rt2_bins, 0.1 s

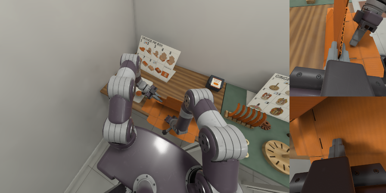R 364 42 19, 43 42 -80, 0 -88 -47, 0. L 425 140 133, 2 -90 -43, -97 8 -23, 6. Base. Camera -1 36 840, 47 27 -84, 50 -87 0

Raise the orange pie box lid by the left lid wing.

0 128 128 128 128 128 128 255 124 128 124 127 126 128 254 128 128 128
